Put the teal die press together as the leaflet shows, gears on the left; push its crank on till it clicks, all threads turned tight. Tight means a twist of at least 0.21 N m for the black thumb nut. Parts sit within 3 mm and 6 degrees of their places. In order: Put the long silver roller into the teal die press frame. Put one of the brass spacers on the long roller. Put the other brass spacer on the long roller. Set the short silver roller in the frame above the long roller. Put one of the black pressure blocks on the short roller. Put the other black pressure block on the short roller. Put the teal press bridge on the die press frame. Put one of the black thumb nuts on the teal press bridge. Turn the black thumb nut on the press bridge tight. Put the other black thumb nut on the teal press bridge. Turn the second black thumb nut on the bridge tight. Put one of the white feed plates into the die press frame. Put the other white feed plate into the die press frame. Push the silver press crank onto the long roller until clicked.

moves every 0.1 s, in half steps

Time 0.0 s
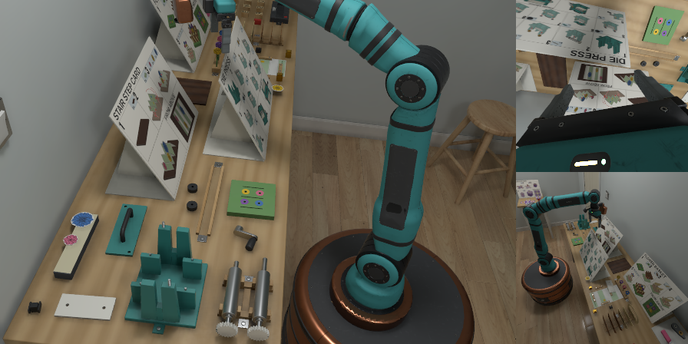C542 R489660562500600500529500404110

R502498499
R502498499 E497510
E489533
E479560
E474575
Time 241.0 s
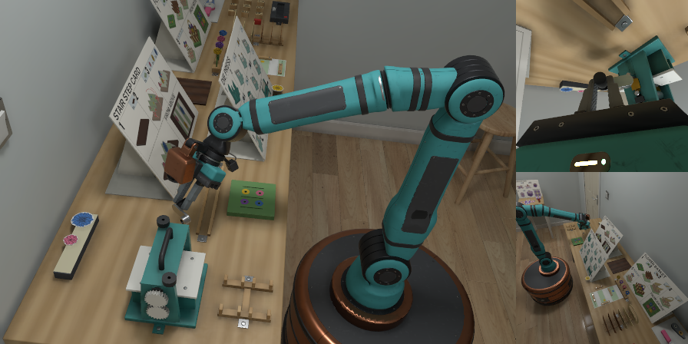C542 R470723466456577454573501431019

R479490490500450500500
R479492491499450498500
R480490490499452498500
R479490492497452499500
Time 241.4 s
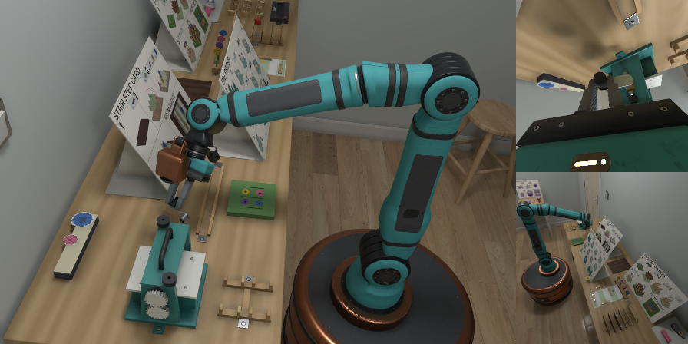C542 R466722464469577444588500452019

R479490491498452501500
R481494491500452500500
R481512484500454500500
R482532474500460500500
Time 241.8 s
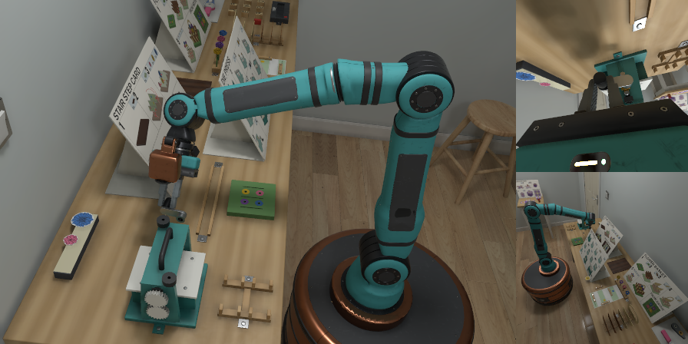C542 R462722462488577437598501482019

R487548470500472500500
R493550471
R500532480
R501516490
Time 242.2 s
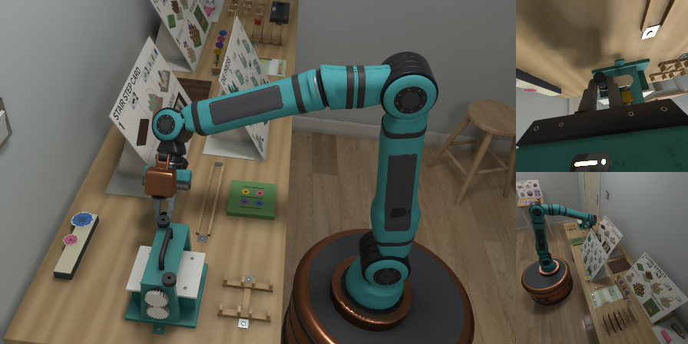C542 R460730458494577436600500491019

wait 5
R502496498
hold
hold
R504498498
hold
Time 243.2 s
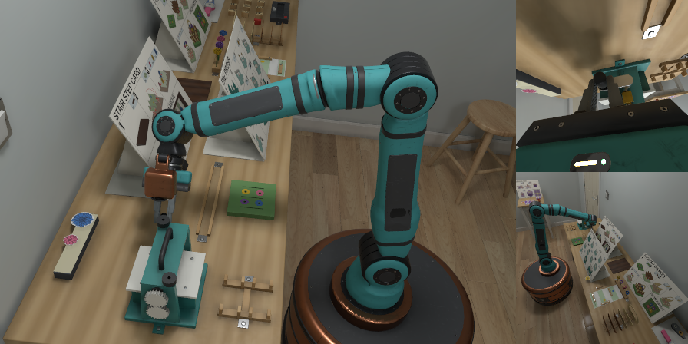C542 R460730458493577436600501490019

hold
R502496500
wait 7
R501496494
R501496488
R500496484
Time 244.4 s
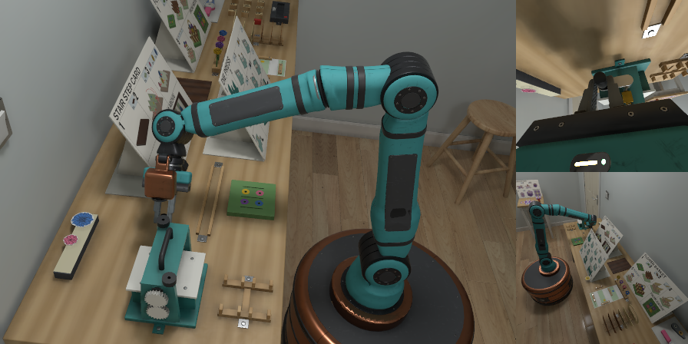C542 R460730457493577436600501490019

R500498484498500498500
R500498484
R501498486
R501496486
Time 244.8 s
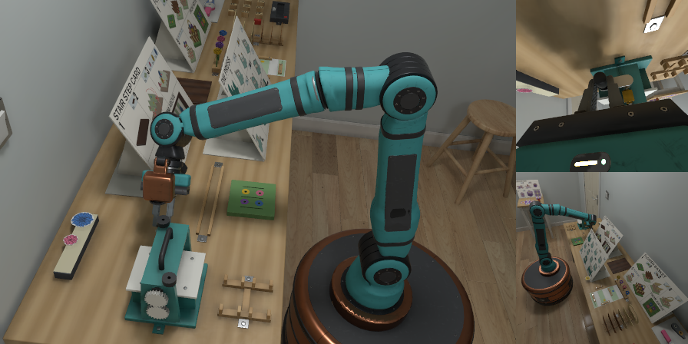C542 R460730454494576436600500490019

R503496488
R501496488500500502500
R501496488
R501496486
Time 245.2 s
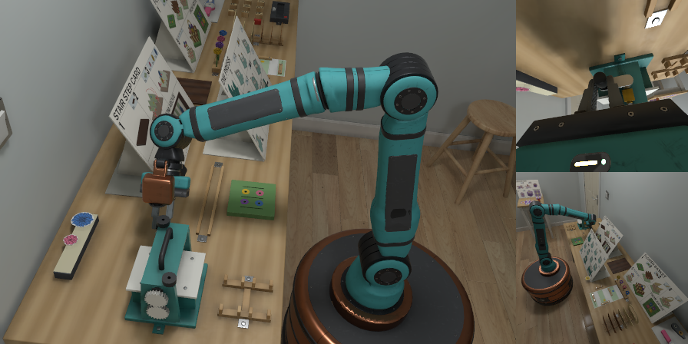C542 R460730452494576436600500491019

R501498488
R501498492
R501498494
hold
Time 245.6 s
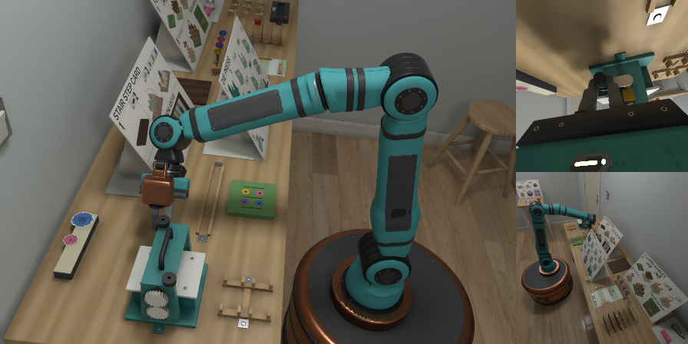C542 R460730451494577436600500491019

hold
R504498500
R504498504
hold
R505498506
hold
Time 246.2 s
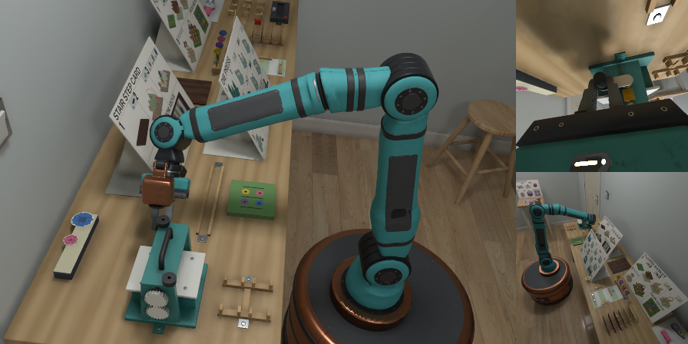C542 R460730451493576436600500490019

hold
hold
R502498500500498500508
R502500498
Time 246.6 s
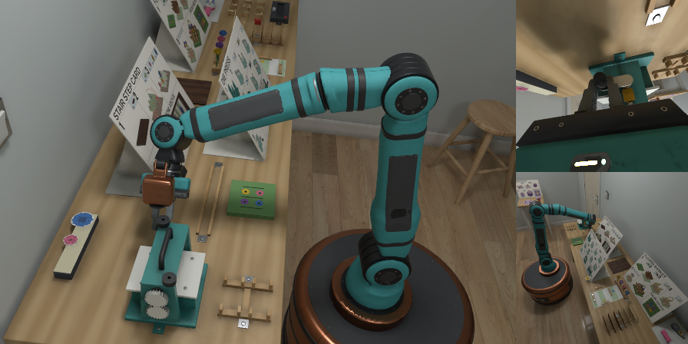C542 R460730452494576436600500490019

R502508498498498500500
R504520498494500501500
R508528499492500501500
R514530499492500501508
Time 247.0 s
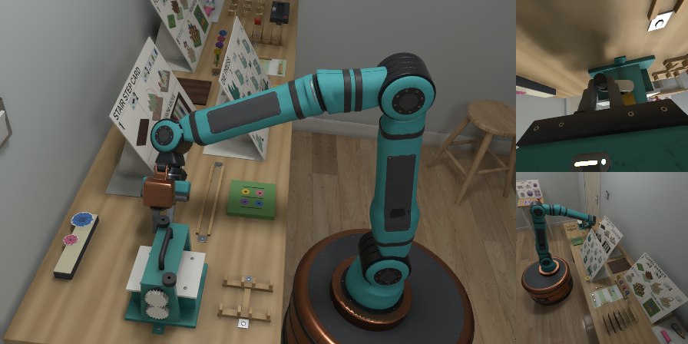C542 R460733452494574433600500491020

R518528498492500501500
R522528498
R528524497
R532520497
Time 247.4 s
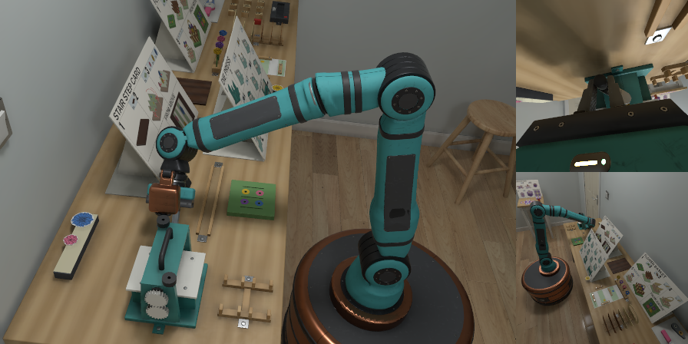C542 R463739451494572431600500491020

R536514497
R538510494
R538506494
R536504495
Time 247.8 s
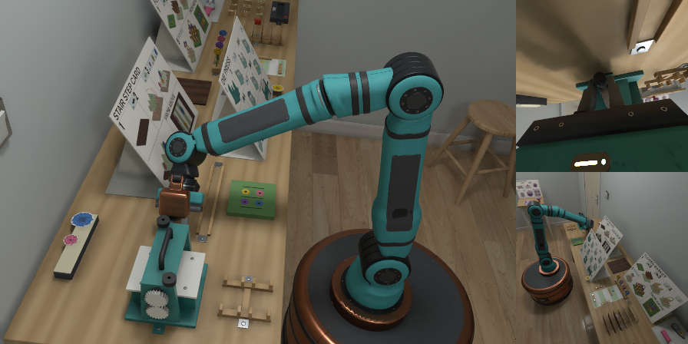C542 R469741451494572431600500491020

R526502498
R514498499
hold
hold
R502498500500500500512
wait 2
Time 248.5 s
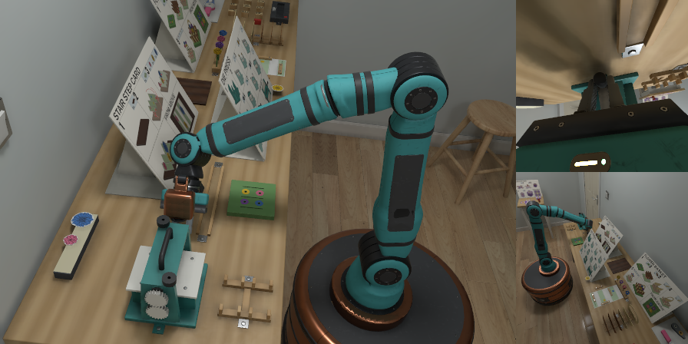C542 R471741450494572431600500491019

hold
hold
hold
hold
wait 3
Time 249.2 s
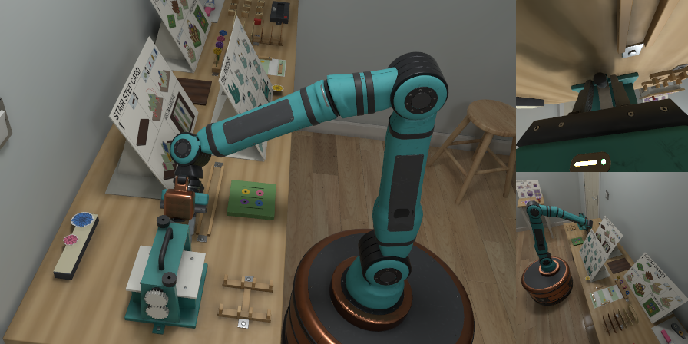C542 R471741450494572431600500491032

R503474508
R504450518
R507420530
R508404537
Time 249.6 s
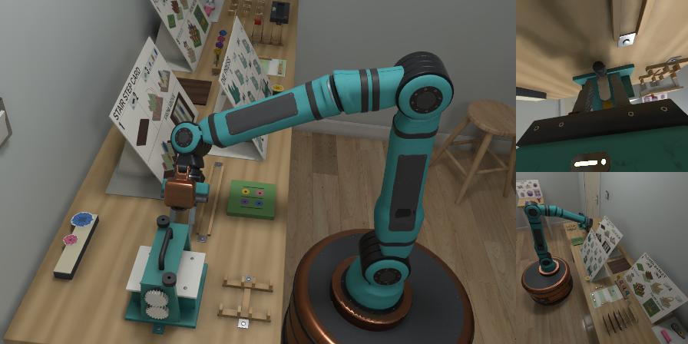C542 R472735453494572431600500491032

R506390546
R507380552500500502513
R507378552
R507382552500500500540
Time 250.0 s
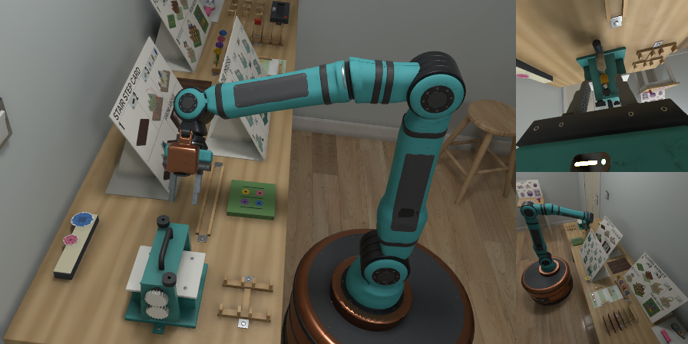C542 R473713462493572431600501490055

R506402542500500500540
R505426532500500500540
R504456518500500500525
hold
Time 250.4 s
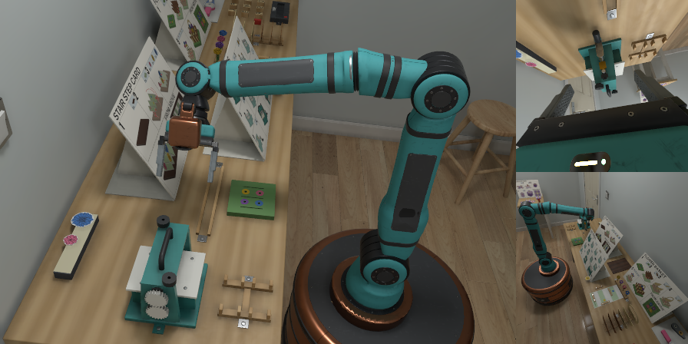C542 R473701468493572431600500490110

hold
hold
hold
hold
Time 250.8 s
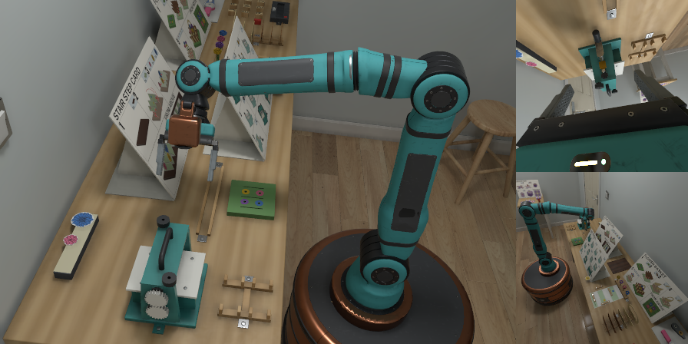C542 R473701468493572431600500490110

hold
hold
hold
hold
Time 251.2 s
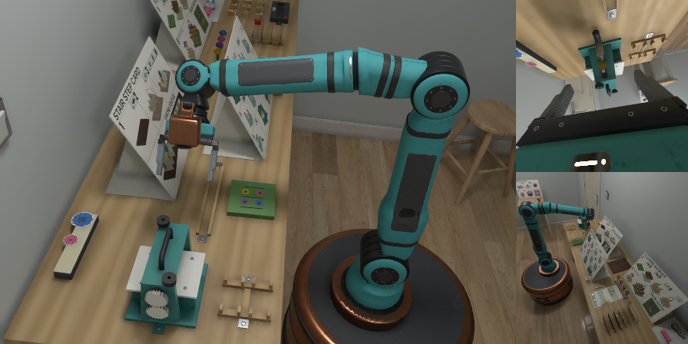C542 R473701468493572431600500490110

done
